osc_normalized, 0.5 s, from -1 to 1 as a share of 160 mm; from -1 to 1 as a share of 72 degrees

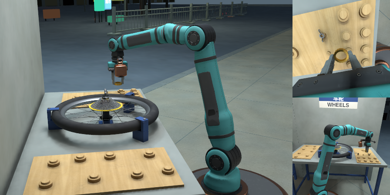R 448 -594 106, 0 -1 -100, -100 8 0, 43. Camera 884 1357 601, -29 -92 -28, -95 30 0

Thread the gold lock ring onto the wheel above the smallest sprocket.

[0.280, 0.758, 0.240, -0.004, 0.001, 0.263, 0.38]
